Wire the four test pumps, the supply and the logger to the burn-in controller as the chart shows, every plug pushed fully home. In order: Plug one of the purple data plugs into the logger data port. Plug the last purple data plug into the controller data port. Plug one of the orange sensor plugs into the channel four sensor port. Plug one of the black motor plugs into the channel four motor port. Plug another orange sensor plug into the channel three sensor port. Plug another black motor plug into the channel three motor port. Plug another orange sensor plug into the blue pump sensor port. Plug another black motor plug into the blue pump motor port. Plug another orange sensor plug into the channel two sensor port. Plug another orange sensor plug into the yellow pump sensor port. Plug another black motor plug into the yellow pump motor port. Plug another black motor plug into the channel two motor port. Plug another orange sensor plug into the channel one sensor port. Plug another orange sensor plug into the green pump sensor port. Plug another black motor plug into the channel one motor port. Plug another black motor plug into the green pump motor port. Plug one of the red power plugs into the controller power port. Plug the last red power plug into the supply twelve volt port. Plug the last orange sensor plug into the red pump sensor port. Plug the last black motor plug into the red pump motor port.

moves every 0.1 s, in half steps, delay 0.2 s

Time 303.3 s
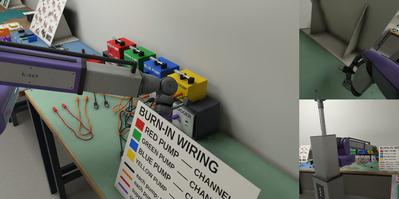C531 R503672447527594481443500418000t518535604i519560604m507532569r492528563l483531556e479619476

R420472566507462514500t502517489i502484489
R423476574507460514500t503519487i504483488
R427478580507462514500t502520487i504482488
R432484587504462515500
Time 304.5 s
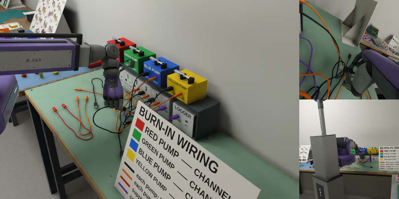C531 R463663498507600500516499401000t518535604i519560604m507533570r492528563l483531556e434607507

R451506609506464496500
R453508608507464494500
R453510608507464494500
R454510611509464495500t504520486
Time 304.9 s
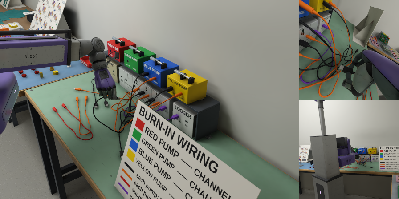C531 R453663520508600504540500408000t518535604i519559604m507533570r492528563l483531556e421608521

R460512607510466494500
R486518595518474486500
R516528578524484478500
R543532554528496473500
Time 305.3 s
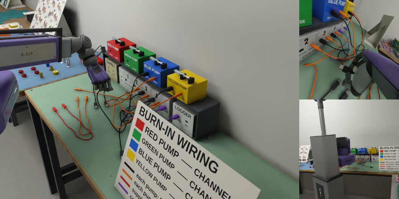C531 R444666542511599511561502421000t519535604i519559604m507533570r492528563l483531556e408610533

R558534536528506473500
R566526524523512480500
R566520520516512485500
R559512515509512491500
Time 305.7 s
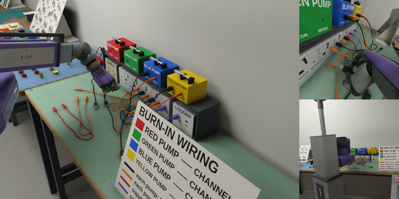C531 R453672553526593527563505422000t519535604i519559604m507533570r492528563l483531556e407617537

R548506511504510495500
R528502507t502519487i503485491
Rt501514490i502489494m500500499l500501500
R501498498500502500500t501510494i501493497
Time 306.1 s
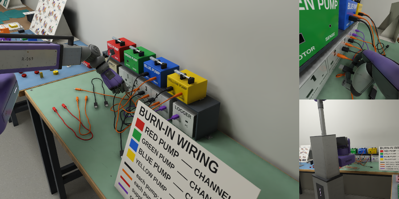C531 R464674556533590530557506418000t519535604i519559604m507533570r492528563l483531556e415621541

hold
Rl501500501
Ri502491495
hold
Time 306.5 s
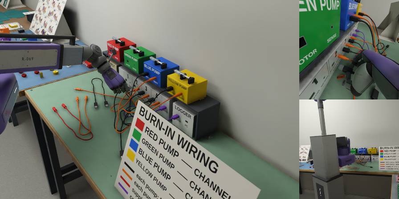C531 R464674556533590529557506418000t519535604i518561605m507532569r492528563l483531556e417621542

hold
hold
hold
hold
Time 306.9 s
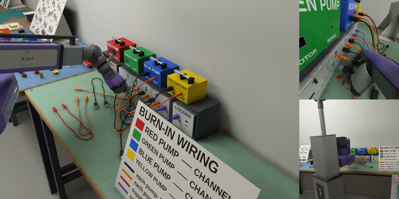C531 R464674556533590529557506418000t519535604i519561604m507532569r492528563l483531556e417622542

R514498507500498500500
R526498515
R525498516500498500500
R517498510
R509500504504502502500
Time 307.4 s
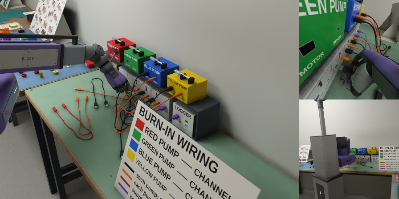C531 R468674558533590529557506418000t519535604i519561604m507532569r492528563l483531556e419622543

R505500503505504503500
R502498501505504503500
R503498499t502511493i502490495m500500501
Rt502513492i502488494
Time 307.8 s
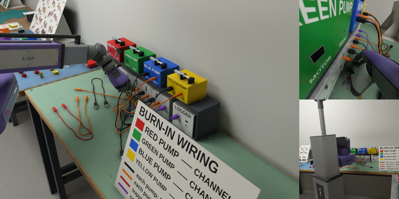C531 R469674560532590531556508418000t519535604i519560604m507532569r492528563l483531556e421622545

Rt502515491i502486492
Rt503516489i502485490
R502498501t504524482i505478483r499501500l500500502
R504496502501498498500t505529476i507474477
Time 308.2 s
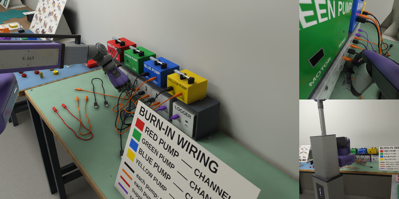C531 R469674560532589531556509417000t518535604i519560604m507532570r492528563l483531556e422621545

R507496503t505530475
R509498504502498496500t505530474i507474477
R509498504501500494500
R509498504497500492500
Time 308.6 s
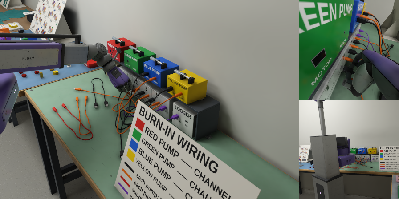C531 R470674560532589532556509418000t518536604i519560604m507532570r492529564l483531557e422621545

R511500505497502492500
R513500506502504496500
R513502506507506499500
R514502507512506503500t506528476i508472474r500500498l501500500
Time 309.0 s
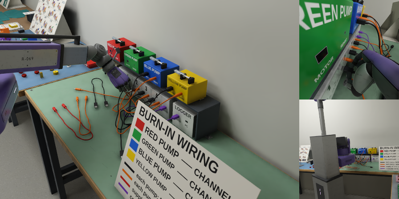C531 R470674561537588531556506417000t516537604i519561604m507532570r492529564l483531557e421622546

R515502510512506503500
R518502509509506504500
R518504509505506504500
R516504508501504503500
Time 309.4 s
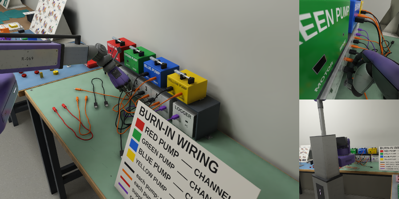C531 R471674562537586536552512416000t515537604i519561603m507532570r492529564l483531556e422622545

R516506508500500500500
hold
hold
R504502500496492498500
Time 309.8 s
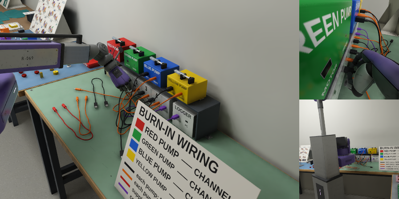C531 R472674562538586535550513414000t515537603i519561603m507532570r492529564l483531556e423622547

R497500496493486497500t507528478i507472476r500500499
R497498496492488498500t505521485i505478484m500500503r500500503l501499504
R499498497t502506495i501492496m500502507r499501506l500500509
Rt501494501i499504501m500502512r499502511
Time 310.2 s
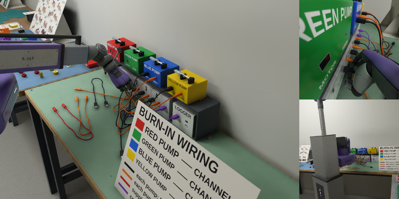C531 R472674562538586534555509417000t516537604i519561603m507532570r492529564l483531556e422622546

Rt500491502i499506502m500503512l500501506
Rt500491502i499506502r500501506l500500503
Rt500496499i499505501r500501503l500500502
Rt500500499i499505501m499501503l500501505
